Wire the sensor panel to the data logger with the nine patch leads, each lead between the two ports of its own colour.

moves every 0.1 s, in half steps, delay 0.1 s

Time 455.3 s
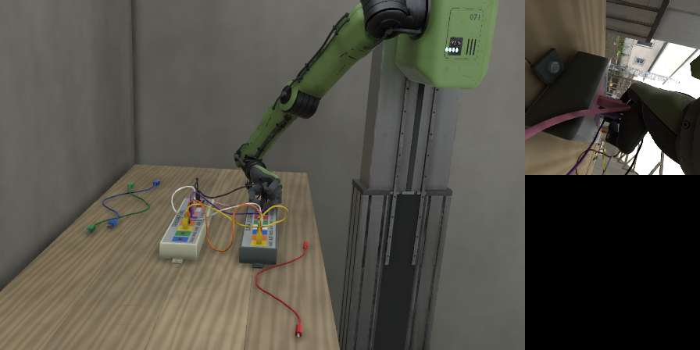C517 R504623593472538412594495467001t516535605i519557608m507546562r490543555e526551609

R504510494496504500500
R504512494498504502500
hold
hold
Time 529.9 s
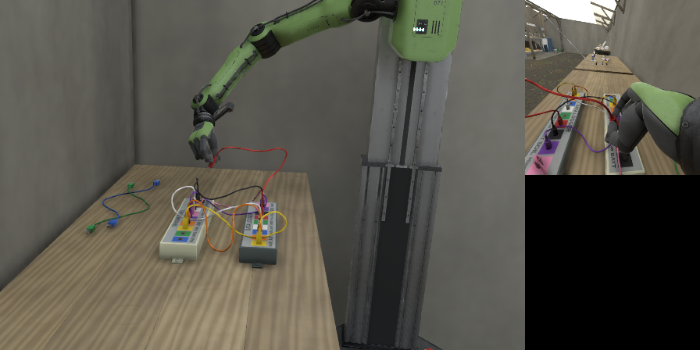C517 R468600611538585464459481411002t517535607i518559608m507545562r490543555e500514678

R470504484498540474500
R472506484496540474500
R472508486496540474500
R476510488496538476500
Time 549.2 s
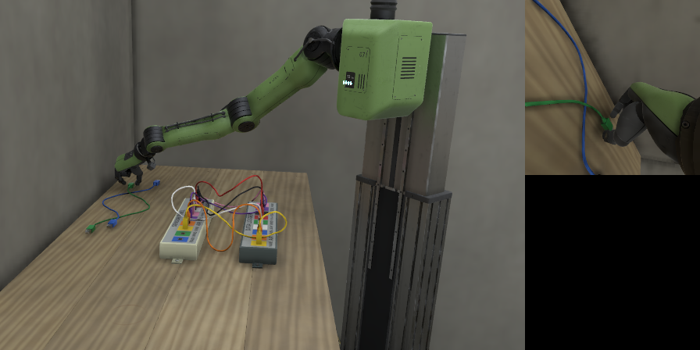C517 R393635672500584555400500499016t515525624i515568625m506543574r490540566e487571654

R500512498498500500500
hold
R502506500
hold
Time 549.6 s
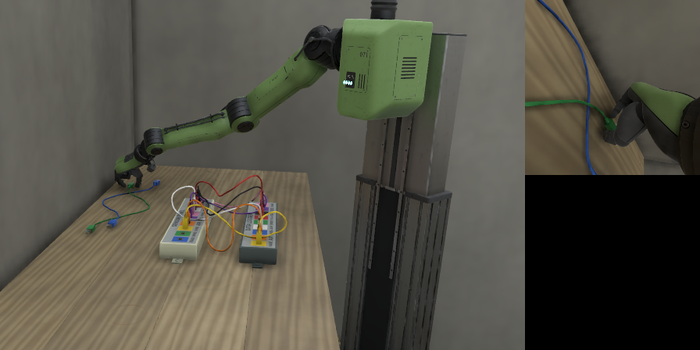C517 R392637672499584554400500499016t514525624i515569625m506543574r490540566e486571653

hold
Rt501505500i500496500
hold
hold
Rt501504500i501495500
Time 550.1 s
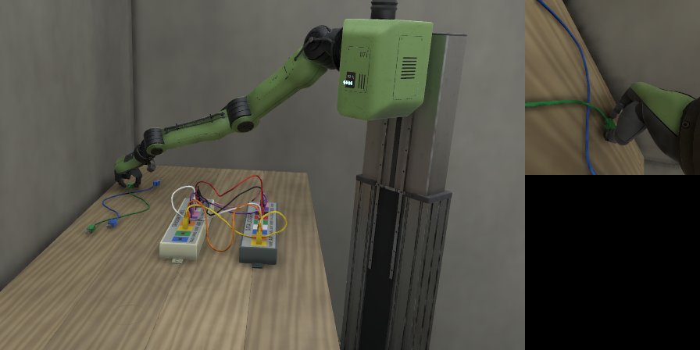C517 R392637672499584553400500499013t514528624i515568625m506543574r490540566e486571653

Rt501504500i501495500
Ri501494500
Rt501504500i501493499
Ri501492499
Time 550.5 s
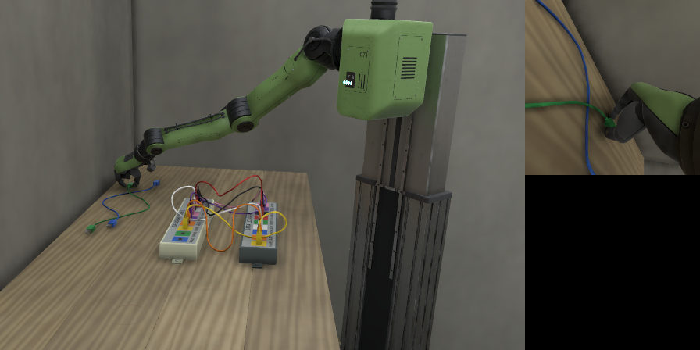C517 R392637672499585553400499498008t515531624i515566626m506543574r490540566e486571653

Rt500503500i501492499
Rt500504500i501494500
Rt501502500i501496499
Rt501507498i502491497m500500498r500500498
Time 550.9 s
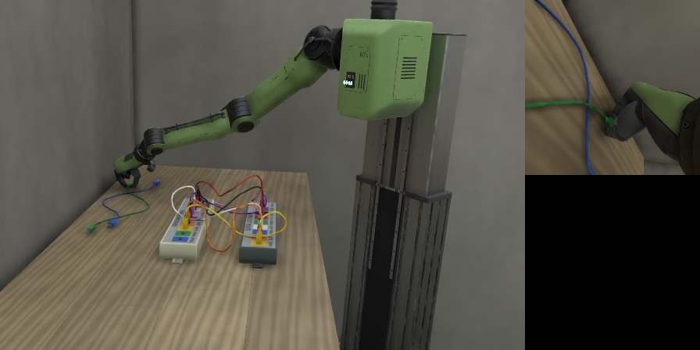C517 R392637672499585553400499498004t515533625i515562626m506543574r490540566e486571653

Rt502512495i503486494m500500497r500500497
Rt502513495i503485494m500500497r500500497
Rt501513496i502484495m500500497r500500497
Rm500500497r500500497
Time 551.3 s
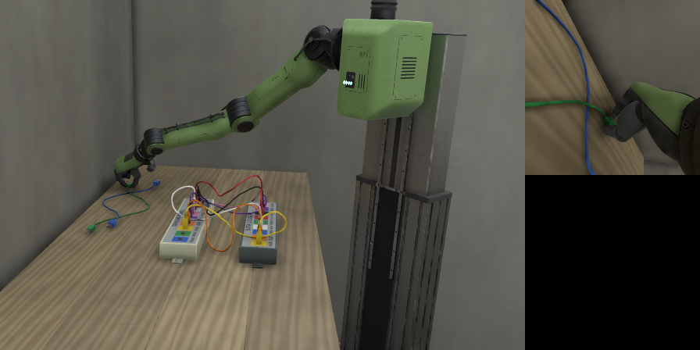C517 R392637672499585553400499498002t515535624i516561625m506544572r490540563e486571653

Rm500500497r500500497
Rm500500497r500500497
hold
R502504500t502521492i504478491m500500497r500501497
R502496500502502498500t504529487i506471486m500500497
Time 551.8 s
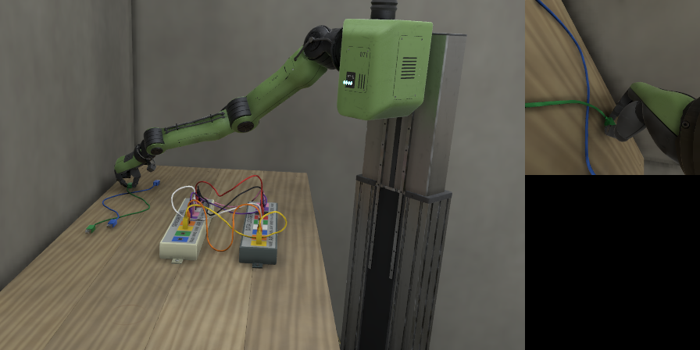C517 R392637672499585553400499498003t515534624i515560626m506544568r490540559e486571653

R502484500504502498500t504529487i506470486m500500497
R502470500506504498500t503527489i505473488m500501497r500501499
R506464498506508498500t502518493i503481492r500501499
R514460496504512498500t502514496i503486495m500501498r500501499
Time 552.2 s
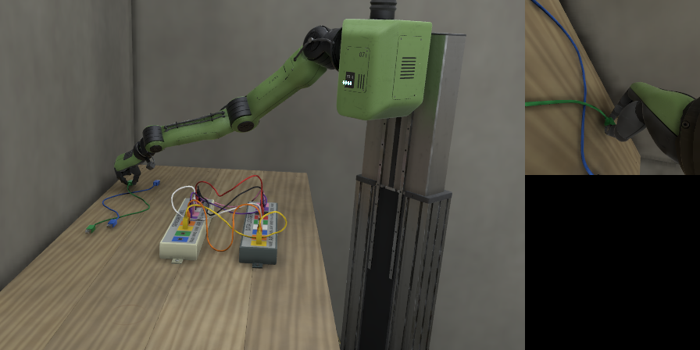C517 R392634672501583555400501500002t515535624i516559626m506544564r490542557e486570654

R528470494502518498500r500501499
R544486492498524498500
R558496492496530498500i501485495
R564500491498532500500t502517493i501482493
